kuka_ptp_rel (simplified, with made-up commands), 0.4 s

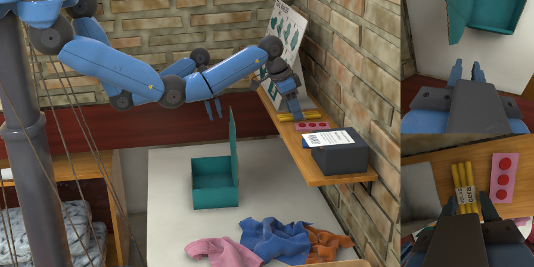R joints -12 50 63 -3 -93 7, 750 -79 325, 34 3 -94, 9 -100 0, 52. L joints 8 10 109 12 -108 -94, 516 231 202, 20 -17 -96, -98 0 -21, 24. Torso joints 745. Base. Camera 445 -1567 946, 0 91 -41, 100 -3 -6

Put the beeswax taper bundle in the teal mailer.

R: PTP_REL {A1 0.00, A2 -0.53, A3 -0.10, A4 0.00, A5 0.67, A6 0.03}
L: PTP_REL {A1 0.00, A2 -0.09, A3 0.19, A4 0.01, A5 -0.06, A6 0.01}
